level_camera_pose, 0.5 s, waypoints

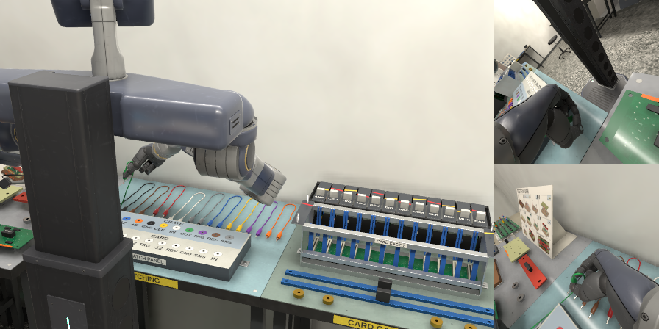R -351 656 1467, -71 68 -20, -14 14 98, 0, tips 14 37 124, 16 56 125, 7 45 63, -11 43 56, -22 42 51. L -501 770 1273, 4 100 -5, -69 7 72, 0, tips 17 -38 106, 19 -52 108, 7 -45 63, -10 -42 57, -22 -42 51. Base. Camera 787, 0 39 92, 100 -1 0
R412664617429568480486514598000t500500500i500500500m500500500r500500500l500500500 L375693568504600495431507572000t500500500i500500500m500500500r500500500l500500500 B500500500

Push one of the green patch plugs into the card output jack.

R416664588440578481482510598000t505527488i506472486 L382679584517598510440502580000t500495498i501505497
